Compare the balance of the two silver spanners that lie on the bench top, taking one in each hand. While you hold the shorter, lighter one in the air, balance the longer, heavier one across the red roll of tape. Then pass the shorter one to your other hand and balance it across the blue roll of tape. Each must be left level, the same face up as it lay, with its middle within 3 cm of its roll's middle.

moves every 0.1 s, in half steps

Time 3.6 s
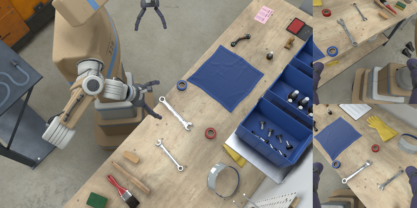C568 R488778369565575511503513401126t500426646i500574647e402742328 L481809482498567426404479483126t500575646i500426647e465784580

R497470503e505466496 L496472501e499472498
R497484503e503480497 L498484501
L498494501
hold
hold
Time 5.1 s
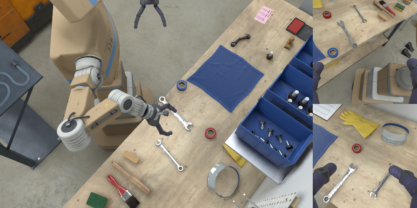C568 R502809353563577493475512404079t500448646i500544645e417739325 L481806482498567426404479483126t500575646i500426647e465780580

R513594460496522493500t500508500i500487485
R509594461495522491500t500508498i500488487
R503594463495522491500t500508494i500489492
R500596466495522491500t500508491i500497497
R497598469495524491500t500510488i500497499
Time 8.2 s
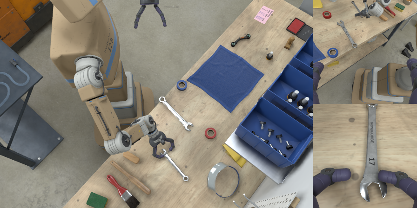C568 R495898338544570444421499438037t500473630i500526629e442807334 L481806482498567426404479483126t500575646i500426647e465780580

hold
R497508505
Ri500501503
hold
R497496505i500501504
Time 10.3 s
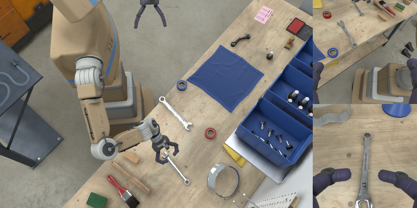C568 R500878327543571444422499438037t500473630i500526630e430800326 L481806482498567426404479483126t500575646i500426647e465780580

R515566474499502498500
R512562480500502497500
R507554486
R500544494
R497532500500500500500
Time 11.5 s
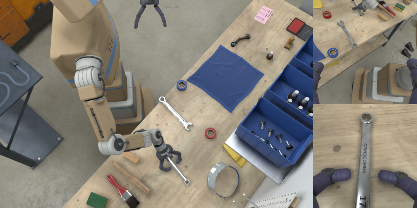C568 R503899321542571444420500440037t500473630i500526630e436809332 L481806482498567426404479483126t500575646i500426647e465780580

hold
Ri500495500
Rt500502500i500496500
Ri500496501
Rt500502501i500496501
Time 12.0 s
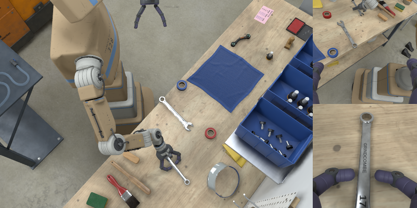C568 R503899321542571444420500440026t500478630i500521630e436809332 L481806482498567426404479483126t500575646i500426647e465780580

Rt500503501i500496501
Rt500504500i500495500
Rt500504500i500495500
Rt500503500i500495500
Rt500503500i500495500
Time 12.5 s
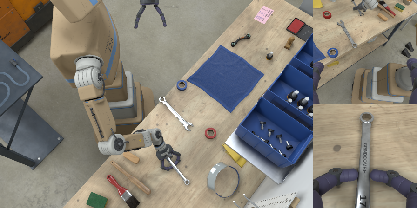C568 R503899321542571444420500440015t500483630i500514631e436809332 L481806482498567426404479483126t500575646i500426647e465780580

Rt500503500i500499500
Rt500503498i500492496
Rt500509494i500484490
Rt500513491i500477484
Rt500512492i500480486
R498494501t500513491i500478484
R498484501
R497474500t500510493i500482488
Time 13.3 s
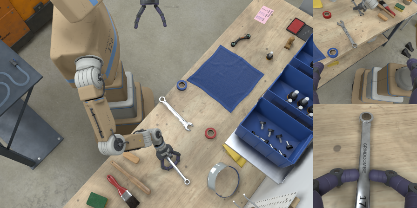C568 R503898321542571444420500440012t500484629i500513630e435808332 L481806482498567426404479483126t500575646i500426647e465780580

R498468501t500507496i500487493
R497460503t500506497i500489494e489488491
R498452501t500507496i500486492
R498458501t500509494i500484490
R498478501t500511493i500482488
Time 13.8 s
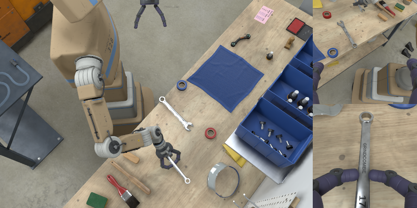C568 R503888321543571444420500440012t500484630i500513630e433804328 L481806482498567426404479483126t500575646i500426647e465780580

Rt500512492i500480486
R498496501t500513491i500478484
hold
Rt500516491i500476484
hold
R495494504
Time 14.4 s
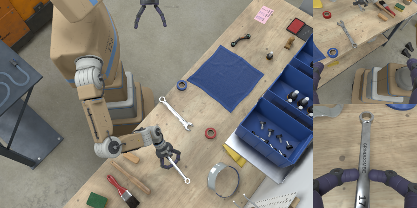C568 R503888321542571444420500440012t500484630i500513631e433803328 L481806482498567426404479483126t500575646i500426647e465780580

hold
hold
R500474516 Lt500497500i500504500
R501458536 Lt500488500i500512500
R505466564500496500500 Lt500488500i500512500
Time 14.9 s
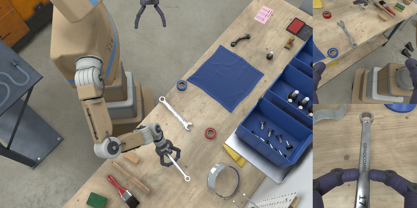C568 R503883325543571444420500440012t500484630i500513631e432803328 L481806482498567426404479483122t500570646i500431647e465780580

R510484589 Lt500490500i500511500
R514494603499496498500 Lt500493500i500511500
R515496608499494498500 Lt500495500i500511500
R515496608500494500500 Lt500495500i500511500
R512496607500494500500 Lt500494499i500511498
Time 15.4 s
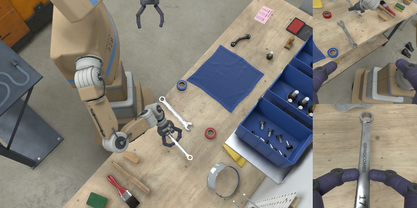C568 R507882352545571446423500436012t500484630i500513631e439814338 L481806482498567426404479483090t500556646i500449647e465780580

R511496606 Lt500493500i500511494
R513498605500496500500 Lt500492500i500512488
R513498605500494500500 Lt500492499i500512486
R514496603500494500500 Lt500492496i500511490
R513496605500494500500 Lt500492492i500504495
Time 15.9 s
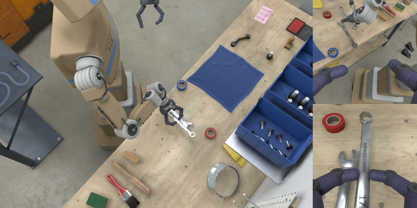C568 R512882381548571448426500432012t500484630i500513631e450825356 L481806482498567426404479483058t500544645i500469632e465780580

R513496605500494500500 Lt500491489i500503498
R513496605500494500500 Lt500488488i500503499
R513498605500494500500 Lt500490492i500503500
R510506602502494499500 Lt500494497i500501500
R510518596 Lt500502504i500507498
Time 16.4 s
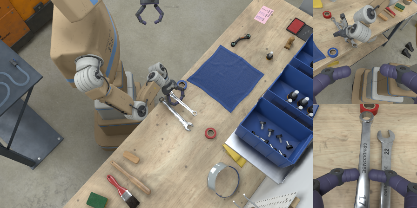C568 R516883410551570450430499428012t500484630i500513631e460828379 L481806483498567426404479483039t500529631i500473631e465780580

R507536564 Lt500506503i500501500
R502552533501498502500 Lt500500498
R499548508 Lt500497496
R499536498
R496530498 Lt500497499
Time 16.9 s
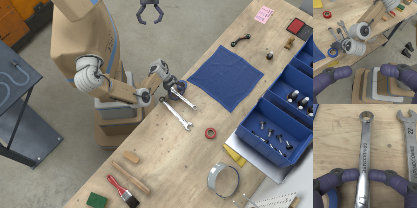C568 R517895419551570451431499428011t500484630i500513631e463826392 L481806483498567426404479483038t500529630i500474630e465780580

R496526498e498504507 Li500499500
hold
R497502497
R497498497
hold
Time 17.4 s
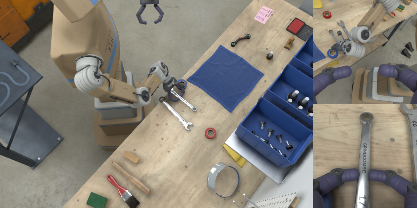C568 R517899419551571451431499428012t500484630i500513631e463827393 L481806483498567426404479483037t500527630i500473630e465780580

hold
hold
R497496497 L495496497
R498496494
L496496495
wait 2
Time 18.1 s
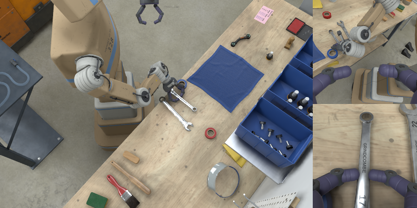C568 R517899419551571451431499428012t500484630i500513631e463827392 L481806482498567426404479483037t500527630i500473630e465780580

R499498498t500514491i500479486
Rt500506497i500490495
Rt500499500i500501500
Rt500497500i500503500
Rt500495500i500505500
Rt500487500i500515500
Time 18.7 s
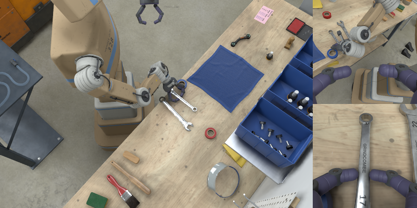C568 R517899419551571451431499428017t500481631i500515631e463827392 L481806482498567426404479483037t500527630i500473630e465780580

Rt500488501
Rt500492500i500510499
Rt500498500
R497488497
R497478497t500501499
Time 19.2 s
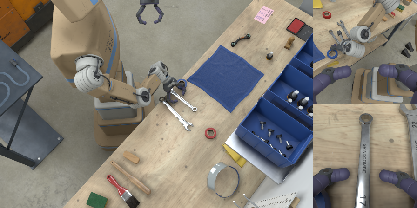C568 R517898419551571451431499428041t500470631i500528631e463827392 L481806482498567426404479483037t500527630i500473630e465780580

R499468498
R499462498
R495452491
R492440481501500502500
R485438460504500505500
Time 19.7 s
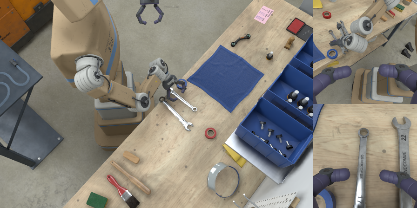C568 R516886417551572452431500427041t500471630i500528630e462828386 L481806482498567426404479483037t500527630i500473630e465780580

R478440437505502506500
R476442426507502505500
R475448424505502506500e451512436
R479456432505502506500e455508449
R482464445504502505500
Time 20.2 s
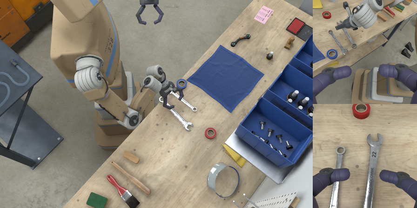C568 R511872399546578456431500428041t500471630i500528630e449832368 L481806482498567426404479483037t500527630i500473630e465780580

R487476466503502503500
hold
hold
hold
hold
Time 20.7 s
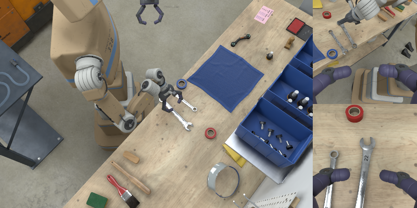C568 R509870395544579457430500429041t500471630i500528630e445832366 L481806482498567426404479483037t500527630i500473630e465780580

hold
hold
R498498501
hold
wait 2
R497522500497502497500
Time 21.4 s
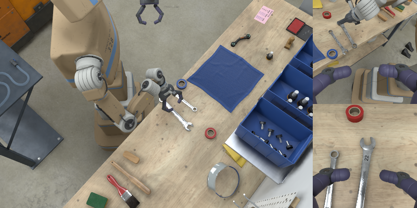C568 R509870396544579457430500429041t500471630i500528630e446832366 L481806482498567426404479483037t500527630i500473630e465780580

R497550500493506495500
R499570498492508494500
R500576497492510491500
R499574496494510492500
R497564497496506495500
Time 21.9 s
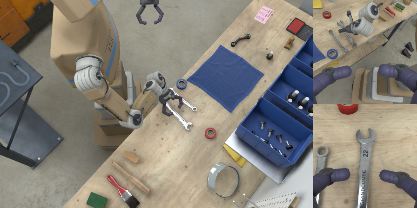C568 R510888395545572447425500434041t500471630i500528630e454829368 L481806482498567426404479483037t500527630i500473630e465780580

R496550498497504497500
R497538500
R498528501
R497522500
R497512500
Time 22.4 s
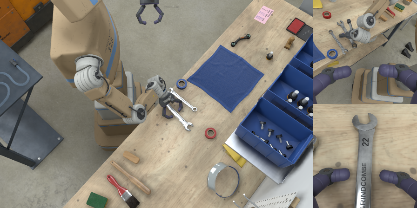C568 R510899395545570445423500436041t500471630i500528630e457828372 L481806482498567426404479483037t500527630i500473630e465780580

hold
hold
Rt500505501i500496501
hold
hold
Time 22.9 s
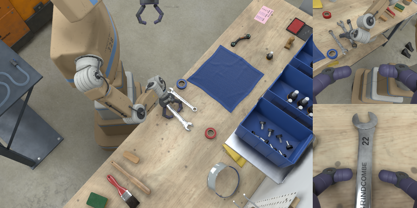C568 R510899395545571446423500436034t500475630i500527630e457828373 L481806482498567426404479483037t500527630i500473630e465780580

Rt500503500i500495500
Ri500495500
Ri500495500
Rt500497500i500495500
Ri500495500
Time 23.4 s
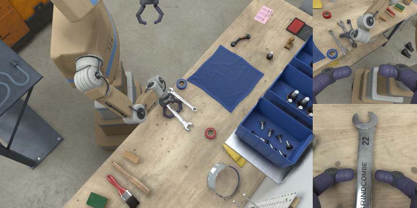C568 R510899395545571446423500436028t500476629i500521630e457828372 L481806482498567426404479483037t500527630i500473630e465780580

Ri500496501
Ri500496501
Ri500496501
Ri500495501
hold
Rt500502501i500499500
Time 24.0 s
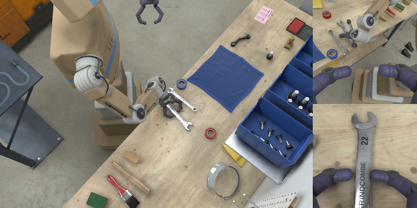C568 R510899395545571446423500436024t500475629i500515631e457828372 L481806482498567426404479483037t500527630i500473630e465780580

Rt500508498i500491495
Rt500514495i500483490
Rt500516492i500479485
R496490498t500514493i500480486
R496480498t500516493i500478486
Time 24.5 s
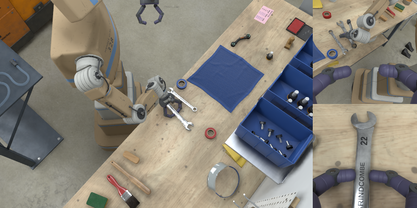C568 R510899395545571446423500436017t500479629i500513629e457828372 L481806482498567426404479483037t500527630i500473630e465780580

R497470500t500512495i500482490
R497464500t500508496i500487493
R499456498t500507497i500487493
R499454498t500509496i500485491
R497470500t500510494i500483489
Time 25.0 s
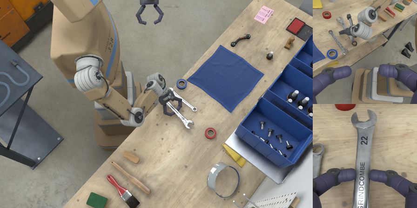C568 R510889395545571446423500436017t500480630i500513630e455829369 L481806482498567426404479483037t500527630i500473630e465780580

Rt500512493i500481488
Rt500514492i500479486
Rt500516490i500477484
R499492498 L497498497
R506474495499496498500 L506506479500494497500t500497499i500504499e512494487
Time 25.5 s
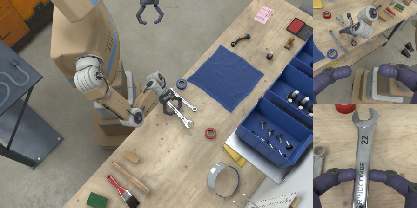C568 R510888395545571446423500436017t500480630i500513630e454829369 L481806482498567426404479483037t500527630i500473630e465780580

R514460488500490500500 L518518459502488496500t500499500i500501500e524498472
R527468477500480500500 L526526441502484493500t500497499i500505498e533508456
R543484467500470500500 L531530432502480493500t500501500i500500501
R551490462500466500500 L535534426504478492500t500498499i500504499
R553494460500464500500 L535536423504478492500t500500501i500499501
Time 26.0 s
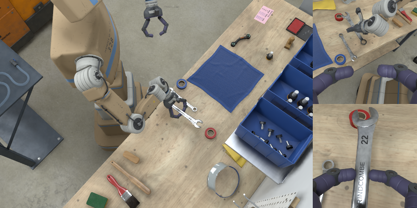C568 R520882388556571456439499421017t500480630i500513630e456822359 L489813467513568428406484468032t500525629i500477630e474782566

R553496460502464499500e535426442 L535536423502478490500
R553496460502466499500 L535534426502476490500i500498501
R550496460500466500500 L533534428502476490500
R550494460500466500500 L535534426502478490500
R551494462500466500500 L536534428502478490500
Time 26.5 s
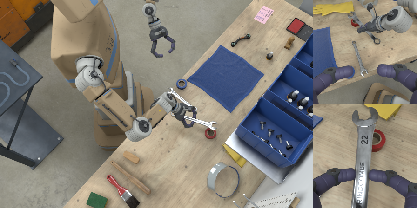C568 R535882378567571477468499405017t500480631i500513630e464802346 L500824445532569435414492450032t500525630i500476631e481787543

R554494462500464500500 L536536428502476490500
R554494465502464499500 L534534429501478492500
R548494467502468499500 L531530434502480493500
R544492471502472499500e511482501 L528528443502482493500e495492429
R534492479500476500500i500478485e518484509 L519522455502484493500e498478442
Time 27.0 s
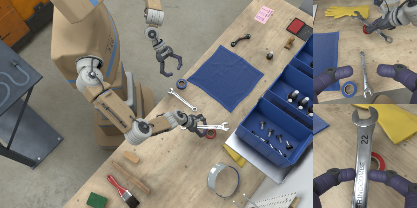C568 R549882368571571499498500400017t500480631i500513630e465795342 L511834426548568444425499434033t500525630i500476631e481789521

R519492489e512492508 L512510477e499482464
Re507500505 L502500496e499494490
L497496503499500498500e502496499
hold
hold
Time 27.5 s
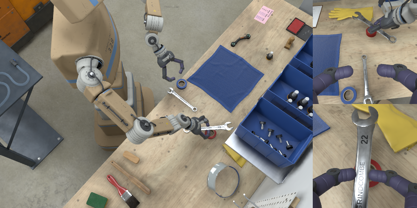C568 R552882366571571503504500400017t500480631i500513630e466793342 L513835423551567446427501431033t500525630i500476631e481786517

hold
hold
R498494504 L497498505
R497492505 L496496508
hold
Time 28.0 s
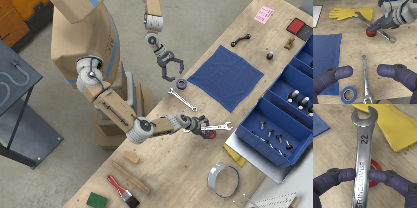C568 R552882367571571503504500400017t500480631i500513630e466793342 L513835423551567446427501431033t500525630i500476631e481786517

hold
hold
L496498501
L497502503
Re500506497 L497508503e503496497
R497494503e500508494 L497514503e505496496
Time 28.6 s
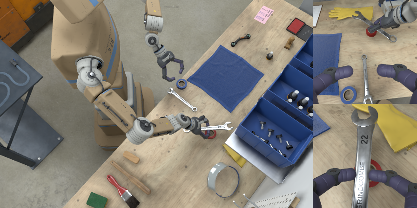C568 R552882366571571502504500400017t500480631i500513630e466794342 L513836423551567446427500431033t500525630i500476631e481786517

R497494503500498500500e499508493 L497516503e503502497
Re499510493 L497520503e503508497
Re498514491 L497526503e503514497
R498492501e497516490 L497530503e502520496
Re497516490 L497532503e502522496
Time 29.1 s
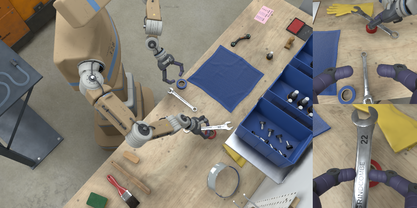C568 R552882367571571503505500400017t500480631i500513630e465797339 L513844423551567446427501431033t500525630i500476631e482789517

Rt500516488i500478486e497518490 L497536503e502526496
Re497520490 L497538503e502530496
Re497520490 L497536503e502530496
Re496522493 L495538504e500532497
Re498520494 L497538503e500528497
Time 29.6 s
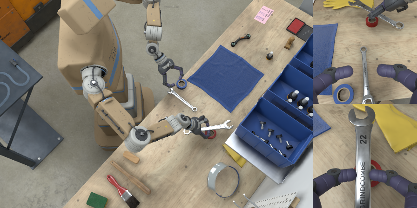C568 R552882366571571503505500400016t500481629i500514631e463802335 L513855423551567446427501431033t500525630i500476631e482797516

R497496503e499518496 L497540503e500528494
Rt500515491i500477484e498522494 L497538503e500530494
Re498524494 L497534503e502530496
Re498524494 L497532503e502530496
Re499522496 L497528503e500526497
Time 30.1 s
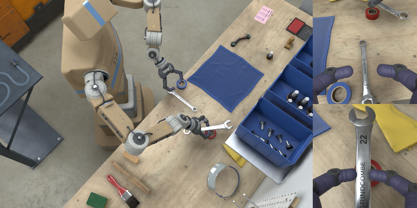C568 R552882367571571503505500400016t500481630i500514631e462808333 L513866423551567446427501431033t500525630i500476631e483805515

Re499518498 L497524503e502520496
Re502514499 L497520503e499516496
R497498503e503512500 L497518503e500514497
Re503508500 L497510503e499508496
L497504503e498500494
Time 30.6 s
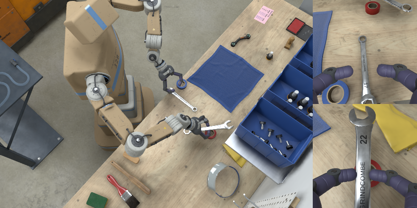C568 R552882367571571503505500400016t500481630i500514631e461811332 L513872423551567446427501431033t500525630i500476631e483809515

Le499498496
hold
hold
L498502501
L503522497
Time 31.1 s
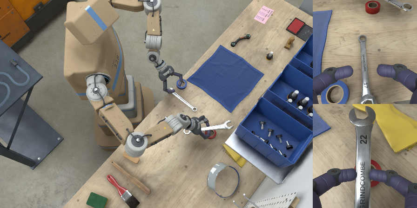C568 R552882367571571503505500400016t500481630i500514631e461811332 L513873423551567446427501431033t500525630i500476631e483809515

L509542492
L514558488
L514568488498502501500
Ri500476483 L511564491
L509556495
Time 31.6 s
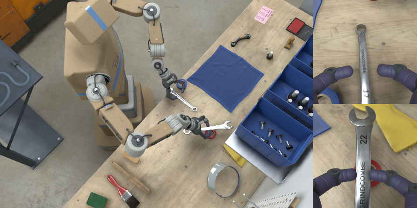C568 R552882366570571503505500400016t500481630i500514631e461811332 L517891420550567446427500432033t500525630i500476631e481819511

L504544499
L500534500
L498526501
L497520503
L497512503
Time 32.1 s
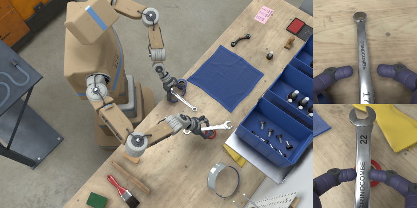C568 R552882366571571503505500400016t500480630i500514631e461811332 L517899419550567445427500432032t500525630i500476630e479825508

hold
hold
Lt500495500i500505500
hold
hold
Lt500497501i500504501
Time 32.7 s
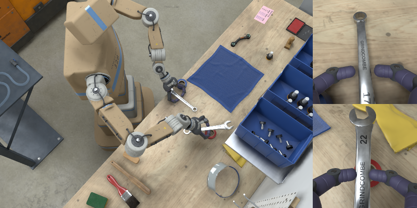C568 R552882366570571503505500400016t500480630i500514631e461811332 L518899419550567445427500432025t500521629i500479630e479825508

Li500504501
Li500504501
Lt500497500i500505500
Lt500497500i500505500
Lt500497500i500500501
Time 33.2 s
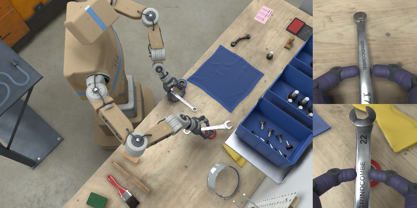C568 R552882366571571503505500400016t500480630i500514631e461811332 L518899419550567445427500432016t500517630i500485630e479825508

Lt500497500i500499500
Lt500499499i500504498
Lt500494496i500514493
Lt500489493i500522487
Lt500487492i500522486
L495498504t500486492i500522486
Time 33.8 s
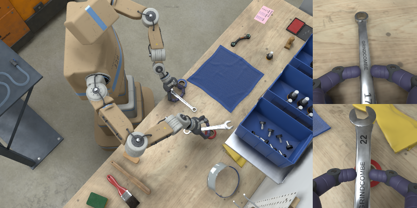C568 R552882367571571503505500400016t500480630i500514631e461811332 L518899419550567445427500432012t500516629i500487630e479825508

L495490504i500523485
L497480503t500486492
L500470503t500489494i500518489
L498464504t500492496i500513493
L497456503t500493496i500512493
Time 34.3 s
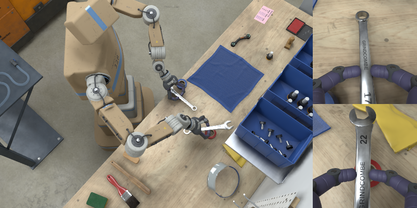C568 R552882367571571503505500400016t500480630i500514631e461811332 L517893420550567446427500432012t500516629i500487630e480822509

L497454503t500491495i500514491
L497468503t500490494i500517489
Lt500488493i500519488
Lt500487492i500521486
Lt500485491i500523484
R498496501 L496492501
